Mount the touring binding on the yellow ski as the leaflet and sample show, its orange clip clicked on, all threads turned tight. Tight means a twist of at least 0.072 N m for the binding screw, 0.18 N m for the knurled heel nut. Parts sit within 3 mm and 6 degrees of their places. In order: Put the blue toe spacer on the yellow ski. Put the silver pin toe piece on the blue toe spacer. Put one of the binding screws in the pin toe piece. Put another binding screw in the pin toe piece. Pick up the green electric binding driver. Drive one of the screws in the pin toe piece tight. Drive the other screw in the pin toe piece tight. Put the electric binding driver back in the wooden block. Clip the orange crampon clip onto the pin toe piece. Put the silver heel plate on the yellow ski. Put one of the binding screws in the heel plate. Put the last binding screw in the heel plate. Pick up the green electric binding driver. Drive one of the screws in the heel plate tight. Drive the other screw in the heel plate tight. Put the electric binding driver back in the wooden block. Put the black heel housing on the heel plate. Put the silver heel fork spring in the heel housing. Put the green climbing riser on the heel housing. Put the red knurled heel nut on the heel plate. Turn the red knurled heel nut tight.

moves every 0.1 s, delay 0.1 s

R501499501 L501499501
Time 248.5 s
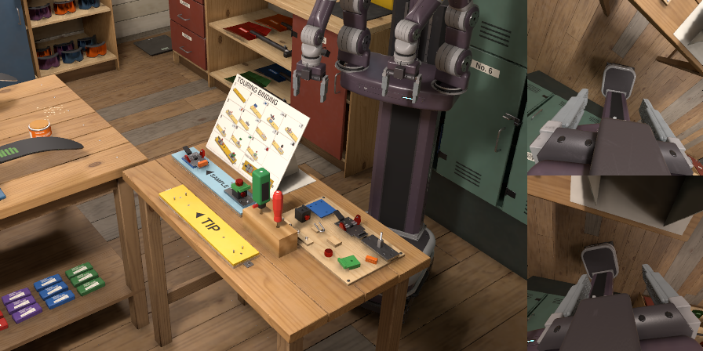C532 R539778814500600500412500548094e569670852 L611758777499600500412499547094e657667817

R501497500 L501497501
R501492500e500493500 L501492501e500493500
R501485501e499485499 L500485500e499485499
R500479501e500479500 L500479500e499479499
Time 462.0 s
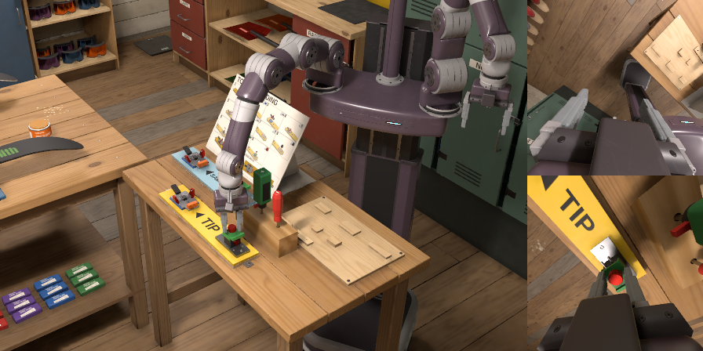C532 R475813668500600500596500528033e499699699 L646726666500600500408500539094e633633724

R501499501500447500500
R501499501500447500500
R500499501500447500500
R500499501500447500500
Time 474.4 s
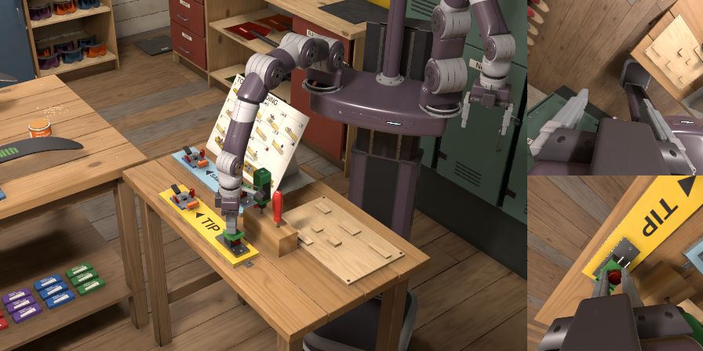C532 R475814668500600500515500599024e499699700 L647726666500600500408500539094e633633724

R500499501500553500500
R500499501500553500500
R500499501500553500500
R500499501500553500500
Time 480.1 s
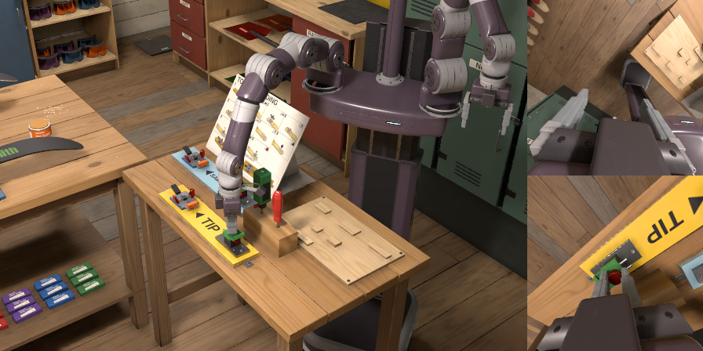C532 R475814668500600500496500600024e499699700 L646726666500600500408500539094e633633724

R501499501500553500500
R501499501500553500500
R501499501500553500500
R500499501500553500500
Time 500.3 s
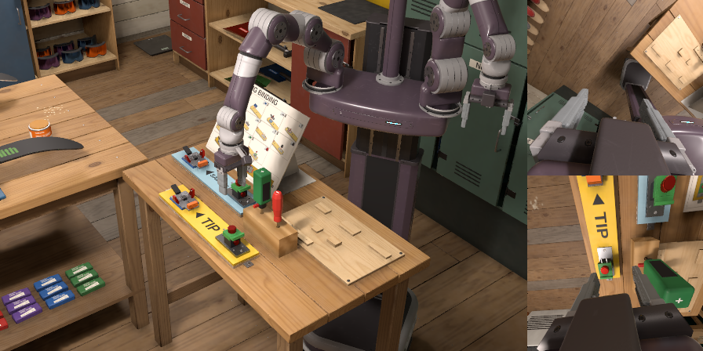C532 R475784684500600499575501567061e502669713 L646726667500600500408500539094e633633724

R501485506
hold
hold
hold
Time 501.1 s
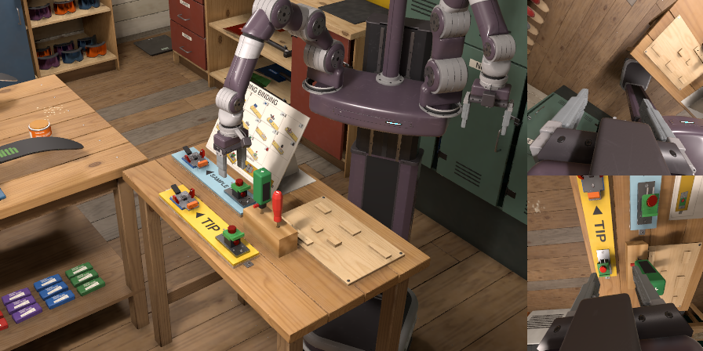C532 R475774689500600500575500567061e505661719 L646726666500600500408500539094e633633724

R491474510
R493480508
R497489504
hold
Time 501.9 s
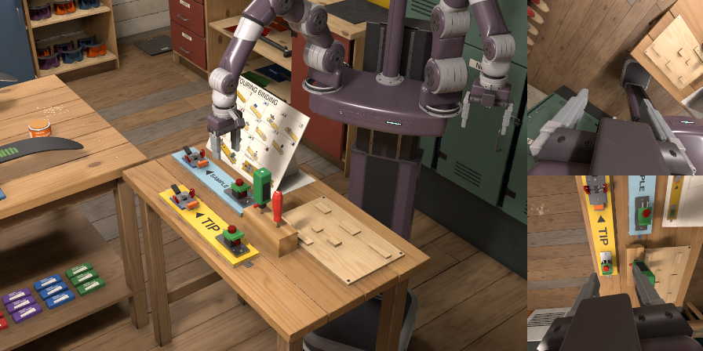C532 R471763693500600500575500567061e507655725 L646726666500600500408500539094e633633724

hold
hold
hold
hold
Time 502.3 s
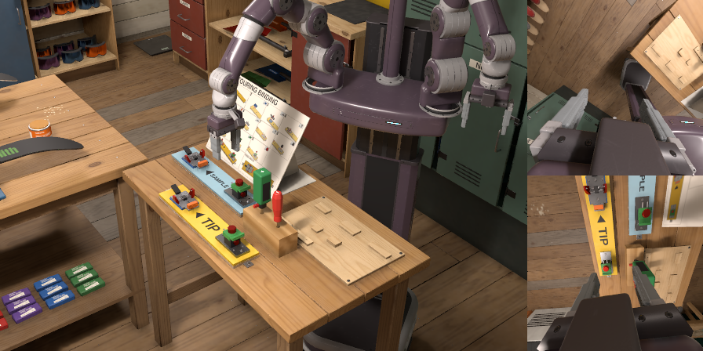C532 R471763693500600500575500567061e507655725 L646726667500600500408500539094e633633724

done
